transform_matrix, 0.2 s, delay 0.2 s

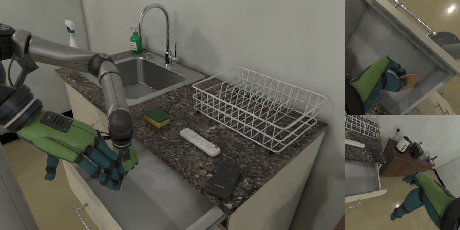R 536 -310 409, 0 0 -100, 100 9 0, 96, tips 15 -12 123, 21 106 124, 4 106 125, -13 107 122, -28 104 102. L 466 36 104, -40 59 -70, -39 58 71, 2, tips 15 -39 124, 23 -56 125, 6 -56 125, -10 -43 56, -22 -41 51. Camera 715 -627 738, -7 84 -53, 100 8 0
right matrix: -0.088 0.996 0.000 0.536 0.996 0.088 0.000 -0.310 0.000 0.000 -1.000 0.409; gripper: 0.096; thumb: 0.015 -0.012 0.123; index: 0.021 0.106 0.124; middle: 0.004 0.106 0.125; ring: -0.013 0.107 0.122; little: -0.028 0.104 0.102
left matrix: -0.830 -0.388 -0.402 0.466 -0.558 0.583 0.590 0.036 0.005 0.714 -0.700 0.104; gripper: 0.002; thumb: 0.015 -0.039 0.124; index: 0.023 -0.056 0.125; middle: 0.006 -0.056 0.125; ring: -0.010 -0.043 0.056; little: -0.022 -0.041 0.051

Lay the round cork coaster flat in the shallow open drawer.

right matrix: -0.087 0.996 0.000 0.536 0.996 0.087 0.001 -0.310 0.001 0.000 -1.000 0.409
left matrix: -0.809 -0.415 -0.416 0.469 -0.587 0.577 0.568 0.032 0.004 0.704 -0.710 0.055; gripper: 0.000; thumb: 0.015 -0.045 0.122; index: 0.022 -0.053 0.123; middle: 0.006 -0.052 0.124; little: -0.021 -0.041 0.051
